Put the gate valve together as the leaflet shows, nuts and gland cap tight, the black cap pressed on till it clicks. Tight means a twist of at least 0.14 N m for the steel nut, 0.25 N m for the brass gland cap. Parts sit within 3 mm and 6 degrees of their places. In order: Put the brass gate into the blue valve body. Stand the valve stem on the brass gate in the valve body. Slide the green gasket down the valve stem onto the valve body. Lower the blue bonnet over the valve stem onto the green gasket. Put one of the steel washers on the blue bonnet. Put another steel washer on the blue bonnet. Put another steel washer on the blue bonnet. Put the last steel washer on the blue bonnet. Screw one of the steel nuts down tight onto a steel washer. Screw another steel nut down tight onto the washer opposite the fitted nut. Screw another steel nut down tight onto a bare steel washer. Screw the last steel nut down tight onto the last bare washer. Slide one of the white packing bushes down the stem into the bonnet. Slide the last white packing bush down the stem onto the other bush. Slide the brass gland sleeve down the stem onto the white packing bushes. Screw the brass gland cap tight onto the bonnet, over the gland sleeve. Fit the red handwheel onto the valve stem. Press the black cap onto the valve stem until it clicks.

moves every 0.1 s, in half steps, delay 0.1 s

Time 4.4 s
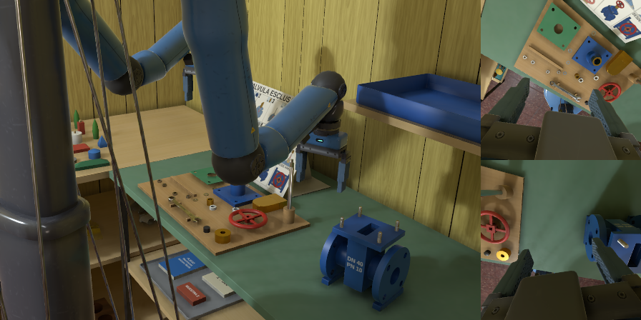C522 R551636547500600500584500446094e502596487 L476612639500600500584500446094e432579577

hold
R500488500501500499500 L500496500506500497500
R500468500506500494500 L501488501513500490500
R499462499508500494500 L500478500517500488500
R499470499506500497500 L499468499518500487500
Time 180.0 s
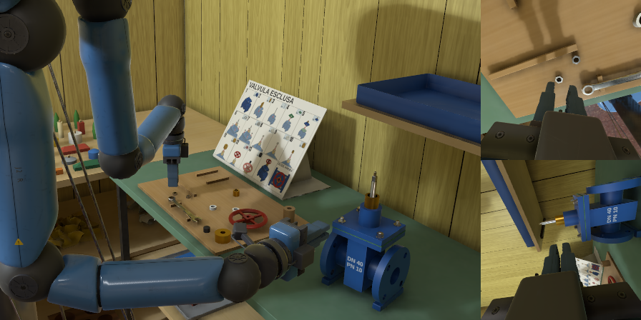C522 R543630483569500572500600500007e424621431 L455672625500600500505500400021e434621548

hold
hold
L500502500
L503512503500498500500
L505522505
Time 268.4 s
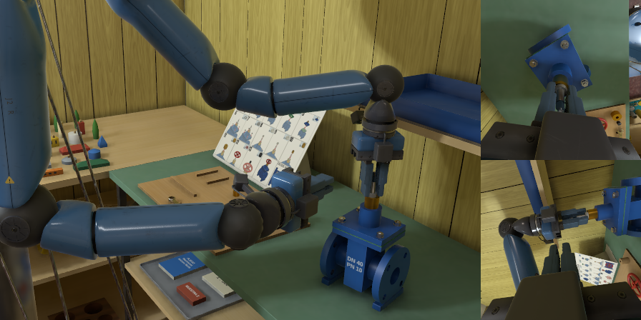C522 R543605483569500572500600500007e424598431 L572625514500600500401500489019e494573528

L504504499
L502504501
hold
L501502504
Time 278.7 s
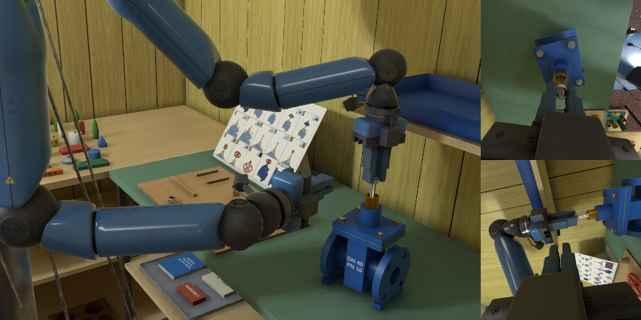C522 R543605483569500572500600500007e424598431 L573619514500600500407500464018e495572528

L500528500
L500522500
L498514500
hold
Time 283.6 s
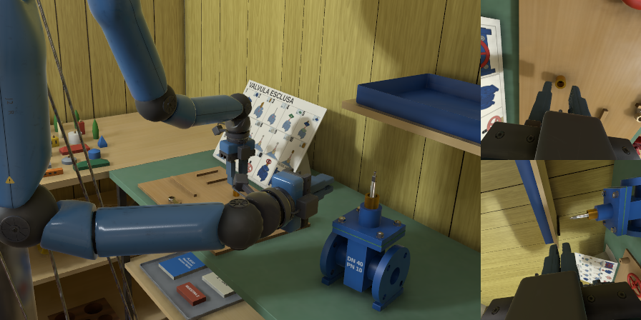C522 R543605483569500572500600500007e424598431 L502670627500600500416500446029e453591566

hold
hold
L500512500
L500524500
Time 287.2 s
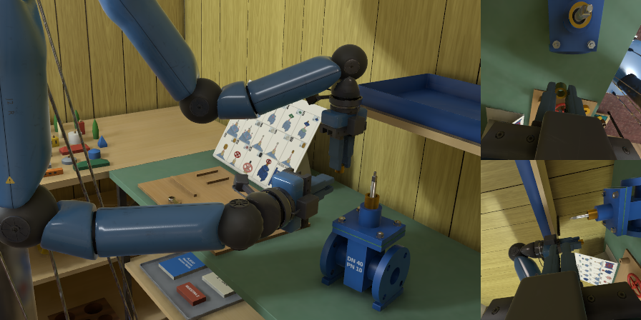C522 R543605483569500572500600500007e424598431 L562616531501600501419501441018e487579535

L546456427498500500500
L536468439499500502500
L525486459
L515498476
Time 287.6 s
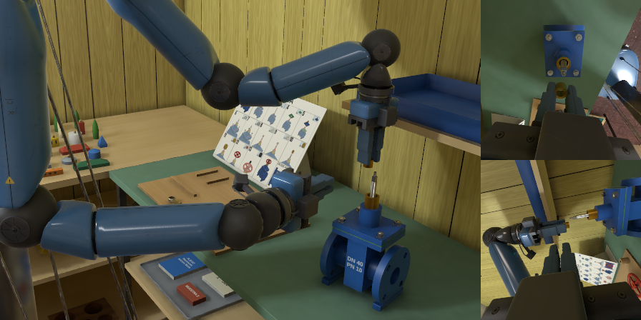C522 R543605483569500572500600500007e424598431 L571608517500600500419500441018e495572529

L506502490
L501500498500500500500
hold
hold
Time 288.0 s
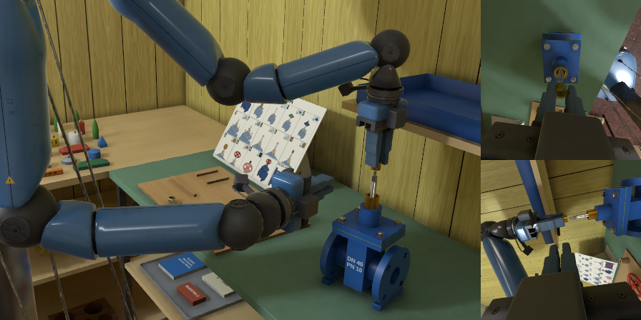C522 R543605483569500572500600500007e424598431 L573608513500600500419500441018e497570528

L500512500
L499524502
L499526502
L499522502
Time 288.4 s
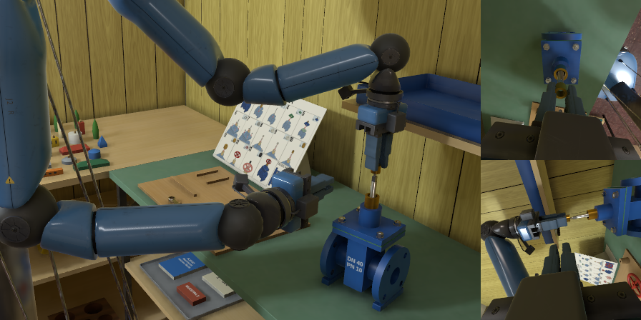C522 R543605483569500572500600500007e424598431 L573611513500600500419500441018e496570528

L498520500
L498520500
L500524500
L500528500
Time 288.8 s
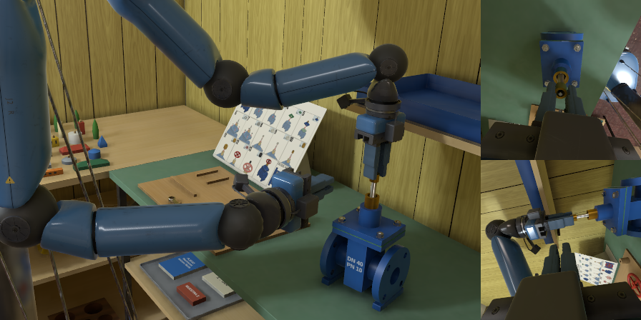C522 R543605483569500572500600500007e424598431 L573615514500600500419500441018e495571528

L500526500
L500524500
L500514500
hold
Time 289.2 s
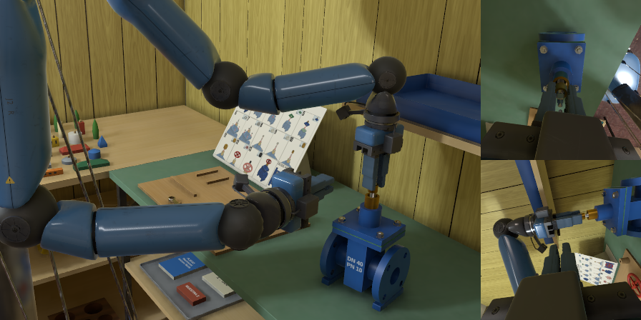C522 R543605483569500572500600500007e424598431 L573622514500600500419500441018e495572528

hold
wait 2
L500502500
L498506500
L498508500
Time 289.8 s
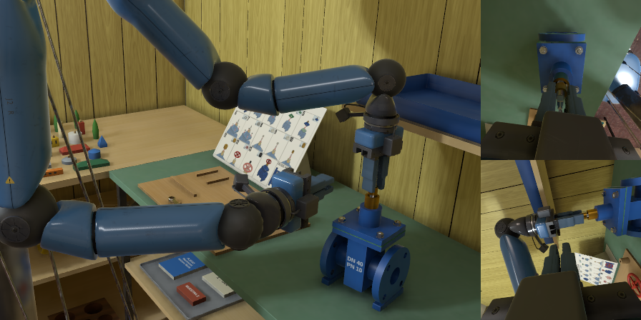C522 R543605483569500572500600500007e424598431 L573622514500600500419500441018e494572528

L500510500
L500510500
L500500500
L500500500500500500507
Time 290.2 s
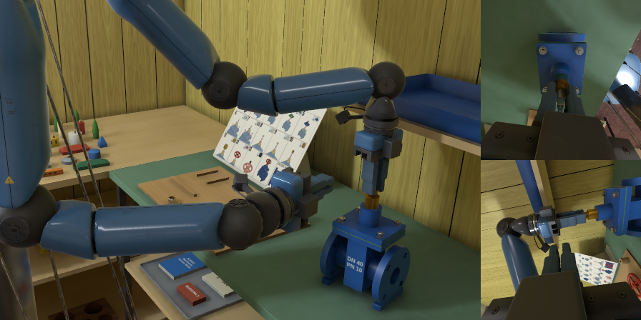C522 R543605483569500572501600500007e424598431 L573623514500600500419500441018e495572528

L500500500
hold
hold
hold
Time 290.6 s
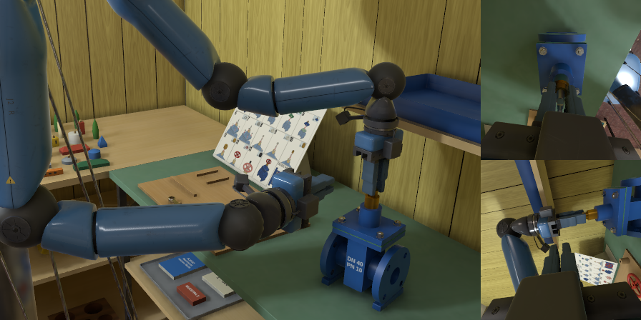C522 R543605483569500572500600500007e424598431 L573624514500600500419500441018e494572528

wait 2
L498498499
L498500499
hold
L500504500
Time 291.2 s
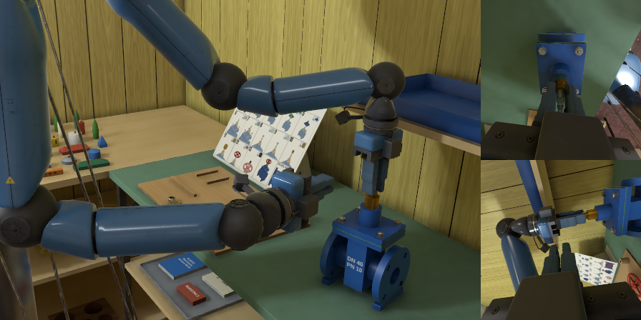C522 R543605483569500572500600500007e424598431 L573623513500600500419500441018e494572528

L500506500
L500508500
L498512500
L498514500
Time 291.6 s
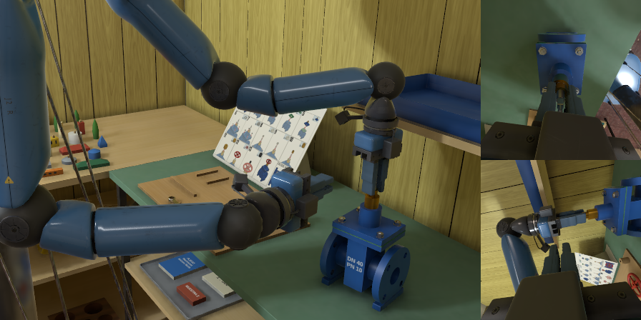C522 R543605483569500572501600500007e424598431 L573623513501600500419501441018e494572528

hold
L500500500
hold
hold
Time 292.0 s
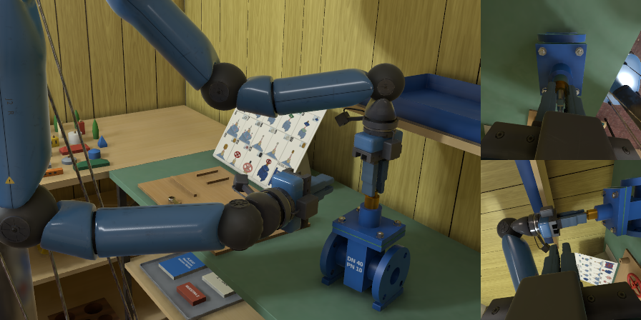C522 R543605483569500572500600500007e424598431 L573624513500600500419501441018e494572528

hold
hold
hold
hold
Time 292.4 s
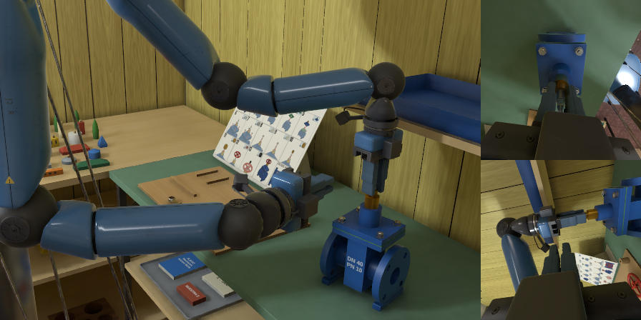C522 R543605483569500572500600500007e424598431 L573623513501600500419501441018e494572528

hold
hold
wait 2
L500500500
L500502500
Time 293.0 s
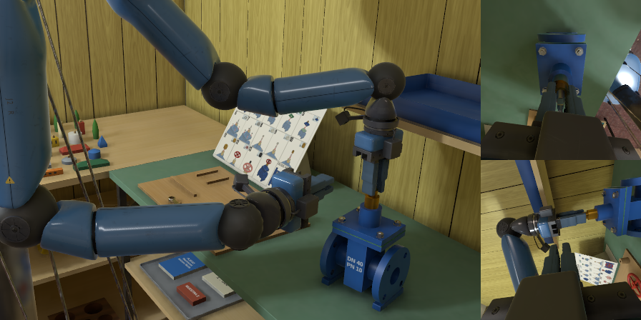C522 R543605483569500572500600500007e424598431 L573624513500600500419500441018e494572528

L500506500
L498508500
L498506500
hold
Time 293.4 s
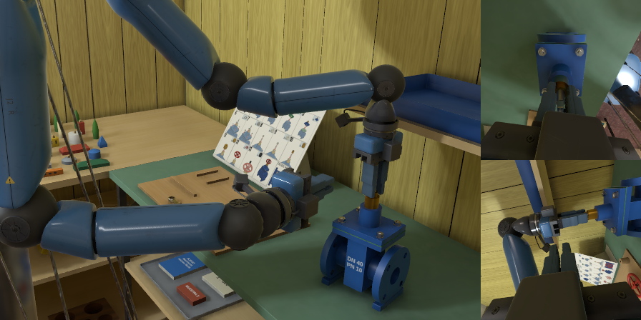C522 R543605483569500572500600500007e424598431 L573625513500600500419500441018e494572528

hold
hold
L500500500500500500511
hold
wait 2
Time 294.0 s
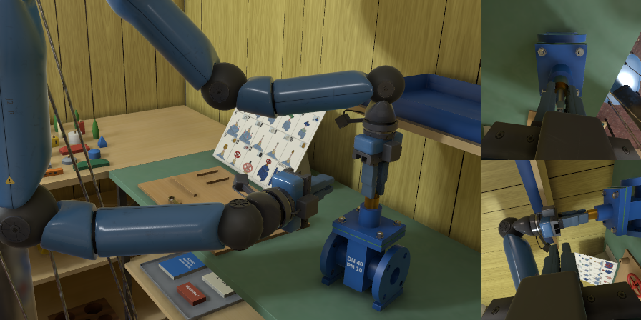C522 R543605483569500572500600500007e424598431 L573625513500600500419500441027e494572528

hold
hold
L500484500
L500454500
L485438508500494500500
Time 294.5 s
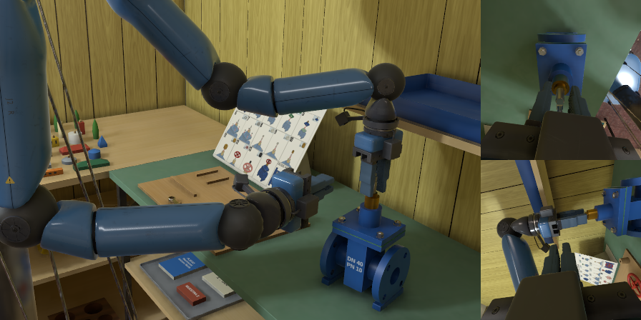C522 R543605483569500572500600500007e424598431 L573621513501600500419501441029e495572528

L460444522500484500500
L433482537500470502500
L414532550499454502500
L404566555498442500520
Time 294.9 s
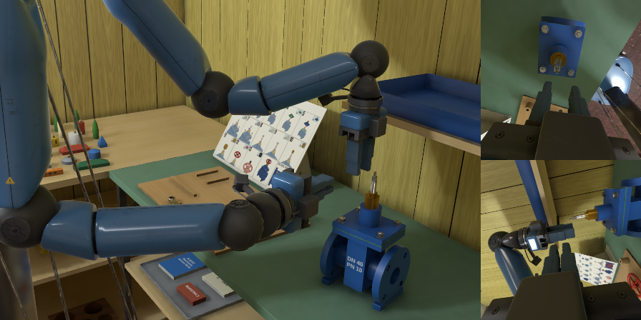C522 R543605483569500572500600500007e424598431 L560617521500600500434500425029e484581532

L404578555500436500500
L406580554500432502500
L408578554500430502500
L406576552500428502500
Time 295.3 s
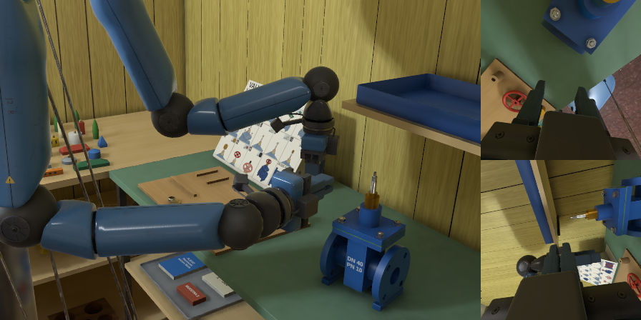C522 R543605483569500572500600500007e424598431 L542632531500600500473500404049e467591537

L404576553500428500500
L404574555500430500500
L405570557500430500500
L403566557500434500500
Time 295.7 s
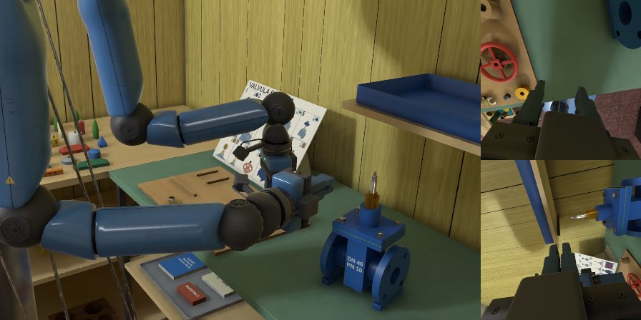C522 R543605483569500572500600500007e424598431 L518650545500600500534500406049e439598540

L404562555500440500500
L413554548500448500500
L424542542502460501500
L444530532502472501500
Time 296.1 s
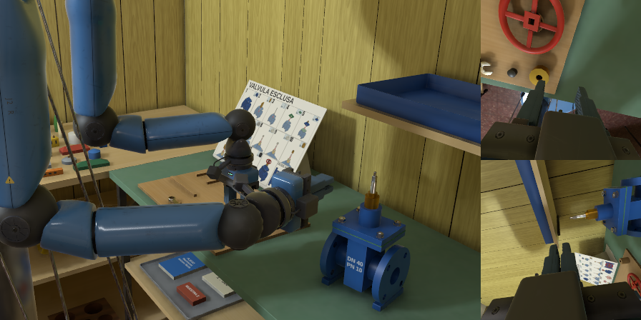C522 R543605483569500572500600500007e424598431 L501661555500600499565499424049e424598538

L464520521500482500500
L480510511500490500500
L493504504
L499500502
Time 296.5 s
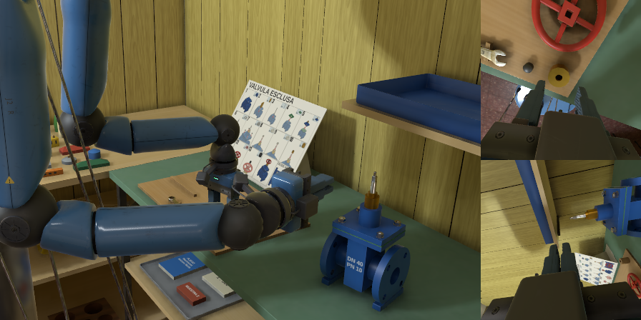C522 R543605483569500572500600500007e424598431 L494665559500600500574500433049e418597536

hold
hold
L499518502
L498538507
L499542504
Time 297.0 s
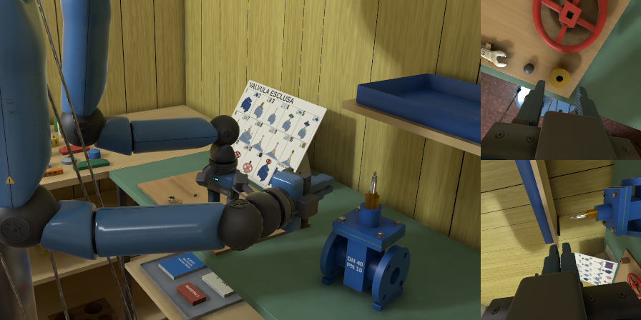C522 R543605483569500572500600500007e424598431 L493668559500600500574500433049e418597536

L500538502
L500534500
L498526500
L498520500
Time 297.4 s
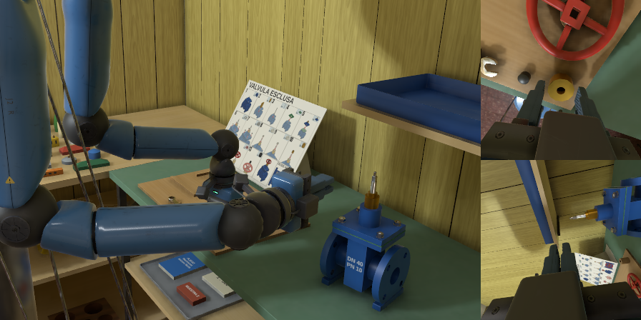C522 R543605483569500572500600500007e424598431 L493676560500600500574500433049e420597536

L500518500500500500488
hold
hold
L500500500
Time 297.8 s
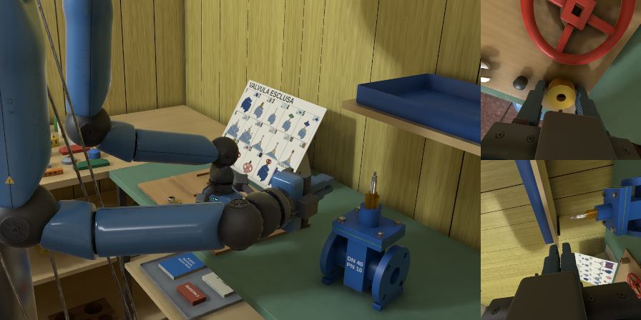C522 R543605483569500572500600500007e424598431 L493679560500600500574500433049e421597536

hold
hold
L500496498
L501476498500498500495
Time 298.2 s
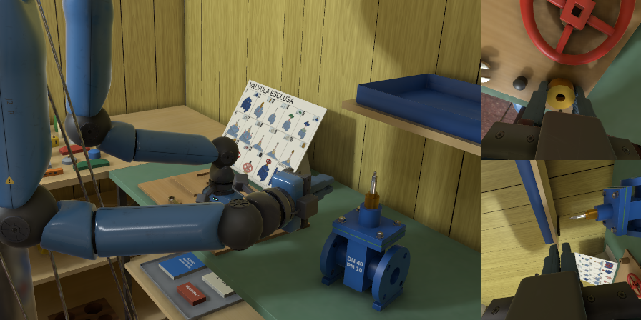C522 R543605483569500572500600500007e424598431 L493679560500600500574500433040e421597536

L511452495500494500500
L533432482500482500500
L554418468500470500500
L568416460500460500500
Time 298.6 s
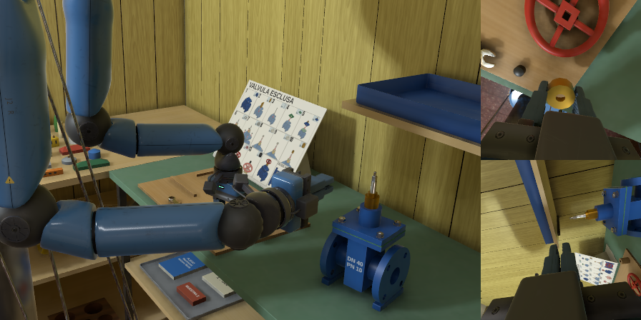C522 R543605483569500572500600500007e424598431 L498668557500600500580500440040e421597537

L576418456498454500500
L581420453498450500500
L581422453500448500500
L581422453500446500500
